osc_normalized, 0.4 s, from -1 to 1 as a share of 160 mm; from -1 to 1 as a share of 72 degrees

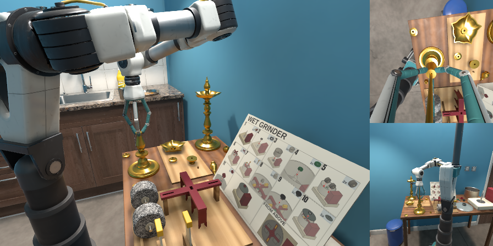R 367 -88 187, -1 1 -100, 2 -100 -1, 23, tips 0 -17 200, 14 8 199, -17 10 199. Base. Camera -297 -559 509, 87 34 -35, 34 -94 -5

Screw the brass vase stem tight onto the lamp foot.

[-0.003, -0.009, -0.002, -0.007, 0.003, -0.636, 0.91, 0.000, -0.003, 0.000, 0.000, 0.000, 0.000, -0.001, -0.001, 0.000, 0.000, 0.000, 0.000]
